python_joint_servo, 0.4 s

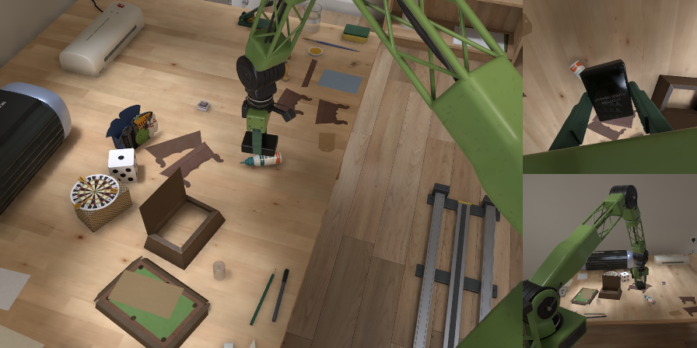R joints 4 59 99 -1 22 -42, 889 -63 160, 0 0 -100, -62 79 0, 60. Torso joints 864. Camera 109 617 1146, 51 -45 -73, -65 -76 1
arm.servo_j([0.075, 1.029, 1.726, -0.009, 0.389, -0.731])
arm.gripper.move(0.060)
torso.move(0.864)

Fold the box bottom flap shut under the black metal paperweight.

arm.servo_j([-0.026, 1.017, 1.633, -0.005, 0.489, -0.543])
arm.gripper.move(0.050)
